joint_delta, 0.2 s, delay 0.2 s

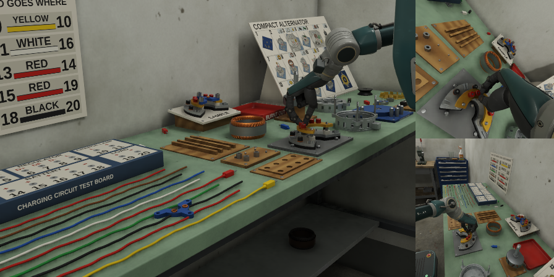R joints 72 76 -87 116 50 -53 44, 509 -295 55, 0 -10 -99, 99 13 -1, 4, tips 17 39 123, 22 52 121, 8 64 126, -11 43 56, -22 42 50. Torso joints 709. Base. Camera -178 815 368, 66 -71 -27, -74 -67 -4

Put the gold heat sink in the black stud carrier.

R501499500493511510475496t503529485i499494498m498482491r500500500l500500500 B500500500
